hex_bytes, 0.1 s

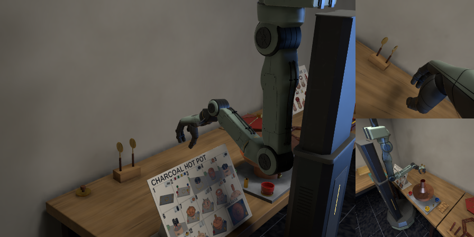R 54 691 1627, -11 98 17, -66 -20 73, 38, tips 20 28 148, 31 85 150, 8 85 150, -13 48 80. Base. Camera 872, 1 34 94, 100 -2 0

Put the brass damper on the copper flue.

91D8357657E67F67DBAB6800800800800800800800800800800800800800800800
